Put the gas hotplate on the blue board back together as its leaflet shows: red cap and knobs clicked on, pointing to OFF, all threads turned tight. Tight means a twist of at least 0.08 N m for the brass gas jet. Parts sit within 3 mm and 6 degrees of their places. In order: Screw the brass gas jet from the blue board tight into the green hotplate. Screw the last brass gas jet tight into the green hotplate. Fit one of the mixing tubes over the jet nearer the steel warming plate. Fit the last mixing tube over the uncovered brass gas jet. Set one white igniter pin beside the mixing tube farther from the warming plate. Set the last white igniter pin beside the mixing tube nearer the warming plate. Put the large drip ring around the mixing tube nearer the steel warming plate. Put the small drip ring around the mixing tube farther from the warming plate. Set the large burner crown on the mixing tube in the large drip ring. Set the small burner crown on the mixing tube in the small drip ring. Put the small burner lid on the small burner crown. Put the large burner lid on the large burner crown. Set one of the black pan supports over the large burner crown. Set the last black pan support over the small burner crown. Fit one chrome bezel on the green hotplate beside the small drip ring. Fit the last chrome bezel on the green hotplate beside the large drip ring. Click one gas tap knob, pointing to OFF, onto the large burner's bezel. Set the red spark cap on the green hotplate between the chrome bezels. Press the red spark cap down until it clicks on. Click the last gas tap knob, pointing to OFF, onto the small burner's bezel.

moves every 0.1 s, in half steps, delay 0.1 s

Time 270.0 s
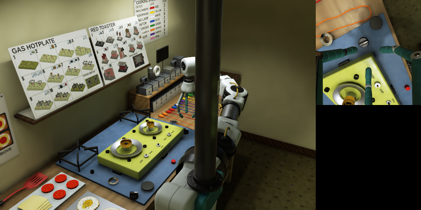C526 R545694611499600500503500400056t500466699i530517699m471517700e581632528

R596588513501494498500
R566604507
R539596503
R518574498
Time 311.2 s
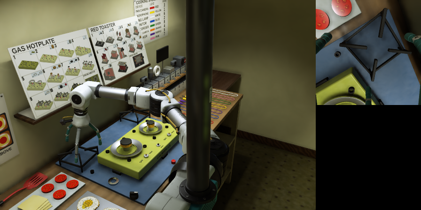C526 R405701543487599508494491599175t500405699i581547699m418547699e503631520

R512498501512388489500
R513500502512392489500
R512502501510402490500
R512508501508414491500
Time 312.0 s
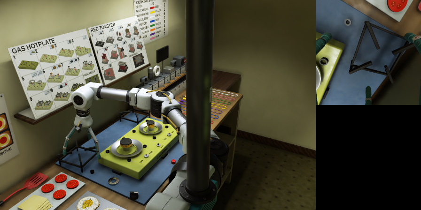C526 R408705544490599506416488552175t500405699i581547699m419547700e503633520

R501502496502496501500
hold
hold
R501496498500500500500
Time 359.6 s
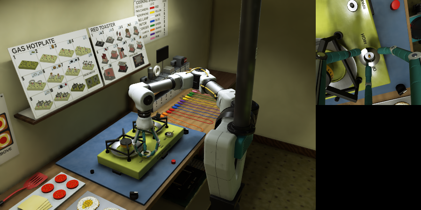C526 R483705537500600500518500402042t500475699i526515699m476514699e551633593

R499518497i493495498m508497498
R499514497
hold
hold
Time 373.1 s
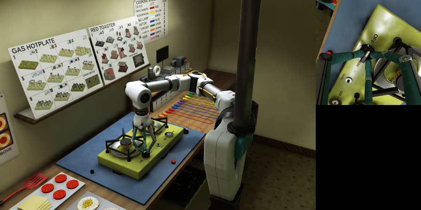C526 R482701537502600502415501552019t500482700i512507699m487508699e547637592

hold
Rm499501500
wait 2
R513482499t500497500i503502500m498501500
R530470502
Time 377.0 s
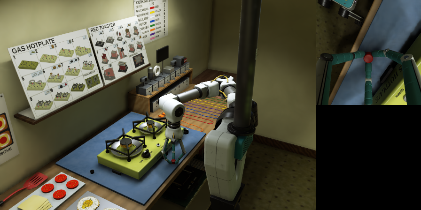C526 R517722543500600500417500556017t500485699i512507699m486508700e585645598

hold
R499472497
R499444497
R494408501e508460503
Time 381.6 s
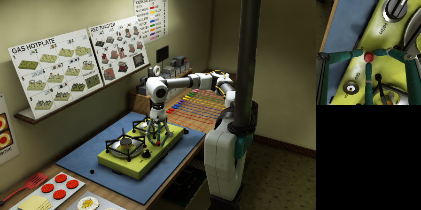C526 R498705560500600500418500557030t500479700i519510699m482511700e578639599

R499476497e504486501
R499482497m500499499
hold
hold
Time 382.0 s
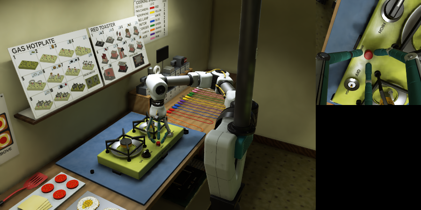C526 R498702560500600500418500557029t500479700i519510699m482510699e577637599

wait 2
Rt500505500i496498500m504498500
hold
Rt500505500i496498500
Rt500505500i496498500m504498500
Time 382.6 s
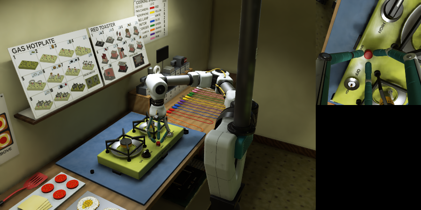C526 R498702560500600500418500557022t500483700i516509699m485509699e577637599

Rt500505500i496498500
Rt500505500i496498500m504498500
Rt500505500i496498500m504498500
Rt500505500i496498500m503498500
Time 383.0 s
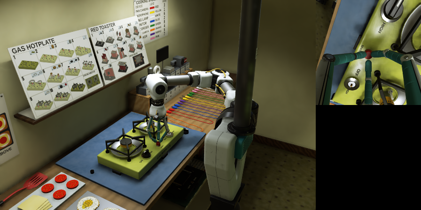C526 R498702560500600500418500557010t500490700i511506699m489506699e577637599

Rt500505500i496498500m503498500
Rt500505500i496498500m503498500
Ri496498500m504498500
Ri496497500m504498500
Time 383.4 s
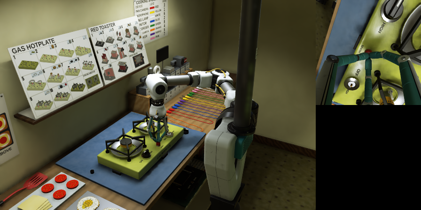C526 R498702560500600500418500557000t500496700i506504700m494504700e577637599

Ri496497500m504497500
R502498497t500504499i497497499m503498499
R502500497t500507497i494496497m506496497
R502504497i493496497
R499508497
R499516497t500506498
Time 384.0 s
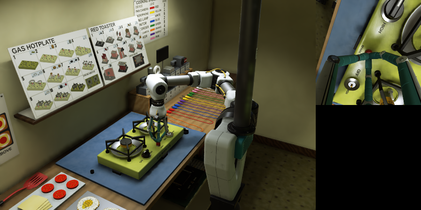C526 R498702560500600500418500557000t500496700i505504700m494504700e578637599

R499520497i494495497
R502526497t500510496i489493495m511493495
R501530498t500519491i477485488m523486488
R501532498t500528486i466479480m534480480
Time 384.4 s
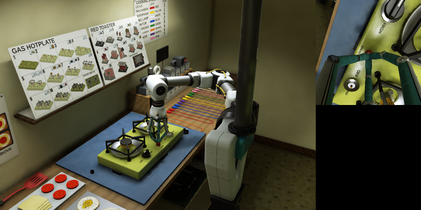C526 R498703560499600500418499557000t500497699i504504699m495504699e578637599

R501530498m533480481
Rt500527488
Ri468479482
hold
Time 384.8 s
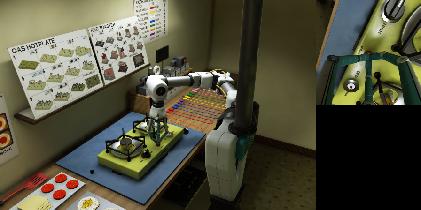C526 R498703560499600500418499557000t500498698i503504698m496503698e578638599

hold
R501514498t500520492i476484488m525485488
R501500498t500515495i482487492m519488492
R501492498t500511497i486490495m514491495
R503488499t500510497i488491495m512492495
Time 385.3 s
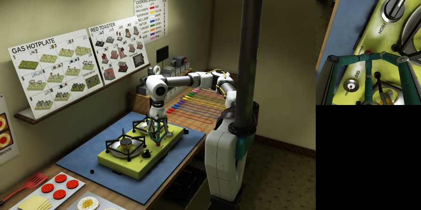C526 R498703560500600500418500557000t500497699i504504699m495503699e577638599

R504488498t500504498i494495497m506496497
Rt500491499i506502499m495502499
Rt500483500i514506500m487507500
Rt500484501i514507501m487508501
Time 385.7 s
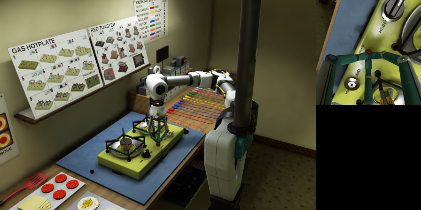C526 R498702560500600500418500557011t500488699i510506698m490506698e578637599

hold
hold
Rm499500500
R499500497
R499508497
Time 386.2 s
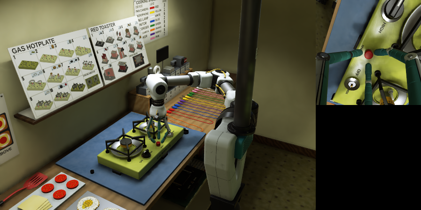C526 R498702560500600500418500557031t500479700i519511700m481511699e578637599

R499518497
R501524496
R501522496
R501514496
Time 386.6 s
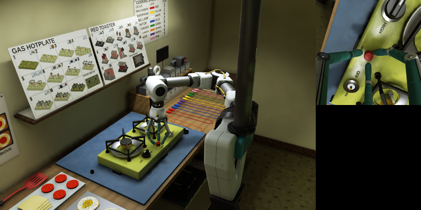C526 R498705560500600500418500557031t500479700i519511700m481511699e577638599

hold
hold
hold
Rt500505500i495498500m504498500
hold
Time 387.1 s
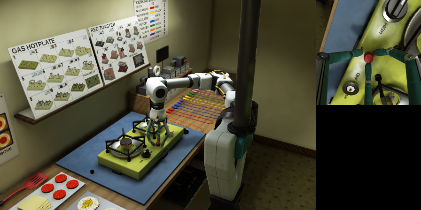C526 R498706560500600500418500557030t500479700i519511700m481511699e578639599

Rt500505500i495497500m504498500
Rt500505500i496497500m504498500
Rt500505500i496497500m504498500
Rt500502499i498499499m502499499
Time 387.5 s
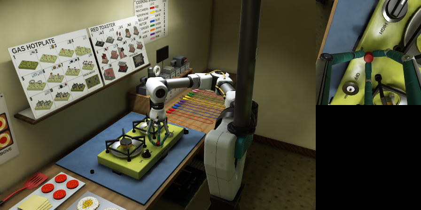C526 R498706560500600500418500557019t500485700i514508700m485509700e578639599

Rt500502499i497498499m503498499
hold
Ri497498499
Rm503499499
R501494498
R501492498
R501490498
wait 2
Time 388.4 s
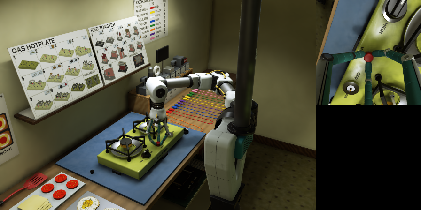C526 R498706560500600500418500557019t500485700i514508700m485509699e578638599

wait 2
Rt500501500i498499500m501499500
Rt500501500i500501500m499500500
Rt500499500i501500500m499501500
Rt500498500i502501500m498501500
Rt500497500i502501500m498501500
Rt500495500i503502500m496502500
Rt500495500i504502500
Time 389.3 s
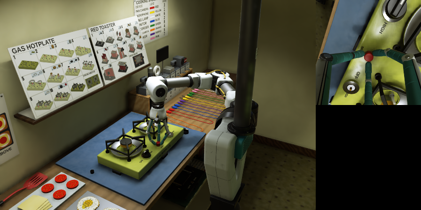C526 R498705560500600500418500557023t500483700i516509700m484510700e578638599

Ri503502499m498501500
Ri501501499
hold
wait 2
R505470503
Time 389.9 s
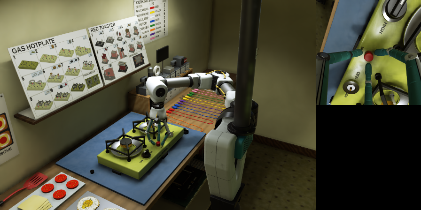C526 R498705560500600500418500557031t500478700i519511699m481511700e578638599

R513448514500504500500
R535438544500512500500
R560450575500522500500
R579470601500528500500
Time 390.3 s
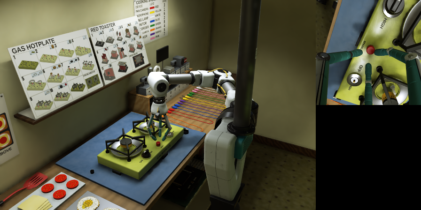C526 R502698566500600500421500561031t500478700i519511699m481511700e584636599

R590486613500530500500t500502500m501500500
R592494617500532500500t500501500i499499500m501499500
R593496618500532500500
R593498618501534498500m501499500
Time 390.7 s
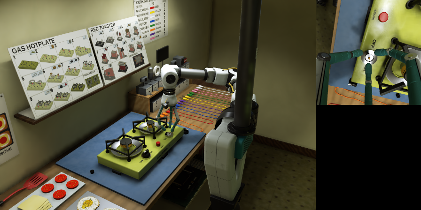C526 R516697584500600499432500573029t500479700i518511699m482511700e603636597

R593498618501532498500
R591504619503532499500
R588514615503532499500
R577544597503528499500
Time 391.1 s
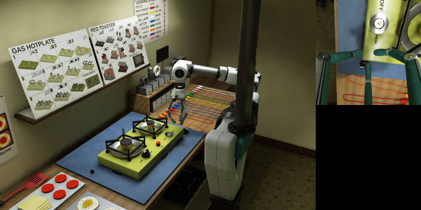C526 R530697603500600500445500584028t500479700i518510699m482510699e618636592

R561570576501522498500
R539580546
R520568524
R508542506502502501500
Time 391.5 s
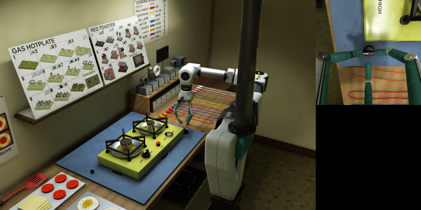C526 R537708613500600500454501589028t500479700i518510699m482510699e623636590

R503520499
hold
hold
hold
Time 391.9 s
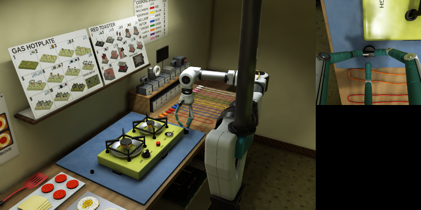C526 R538711613500600500454500589028t500479700i518510699m482510699e624636590

hold
R498516499500498500500
R497534501
R499544502
R500540500500498500500
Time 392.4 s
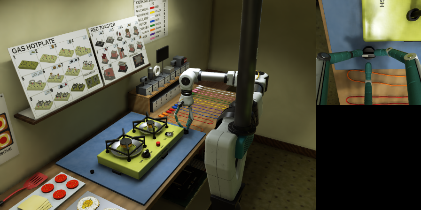C526 R537715614500600500453500588028t500479700i518510699m482510699e623637590

R501526498
hold
hold
Rt500504500i498499500m502499500
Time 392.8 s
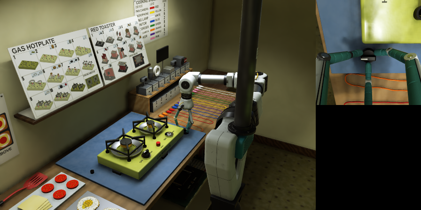C526 R538719614500600500453500588028t500479700i518510699m482510699e623637590

Rt500506500i496498500m504498500
Rt500506500i496498500m504498500
Rt500506499i496498500m504498500
Rt500506499i496498500m504497500
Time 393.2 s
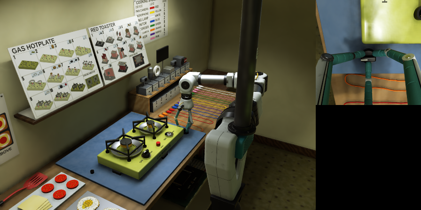C526 R538719614500600500453500588018t500486700i514508699m486508700e623637590

Rt500506500i496498500m500499500
Rt500499500i496498500
R499498497i495497500
Ri495497500
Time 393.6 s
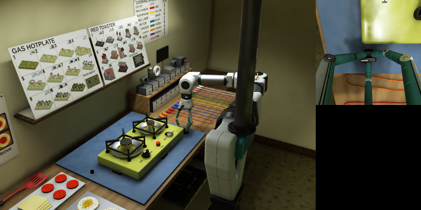C526 R537719614500600500453500588015t500488700i511506700m485508700e623637590

Ri495497500
Ri498500499
Rt500504499i494498498m507497498
Rt500506498i492497497m510496497
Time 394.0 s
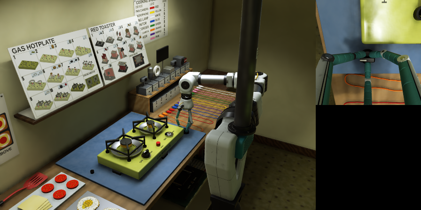C526 R537719614500600500453500588013t500488699i508504700m485507700e623637590

hold
Ri493497497
hold
hold
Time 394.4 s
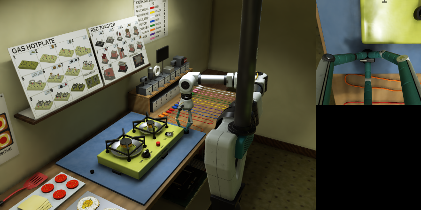C526 R537719614500600500453500588009t500490698i506501699m485507700e623637590

R499472497
R499442497500502500500
R496406492500508500500
R490384483500520500500
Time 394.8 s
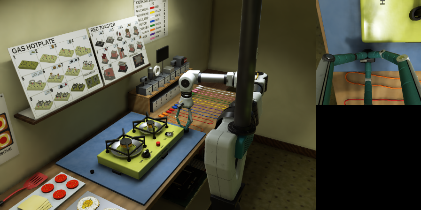C526 R537713614500600500454500589009t500490698i506501699m486508700e623637590

R472388463500550500500
R452406443500582500500e463488518
R436438424500612500500i494500498m508495497e451492522
R427466413501628498500e440492524
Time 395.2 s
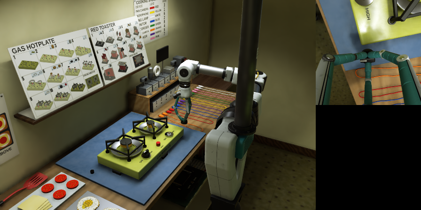C526 R531698607499600500486500599009t500490698i506501699m486508700e619635592

R424486409501636498500
R424494409498638499500
R425496412499636502500
R430498415499626502500
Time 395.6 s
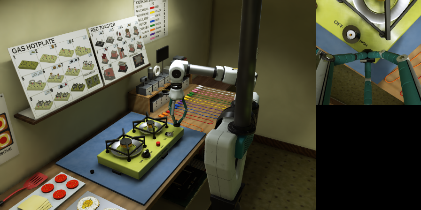C526 R520696594500600500555500583009t500490698i506501698m485507700e607635596

R445504432499600502500
R463510452500570500500
R481512475
R493508485500518500500
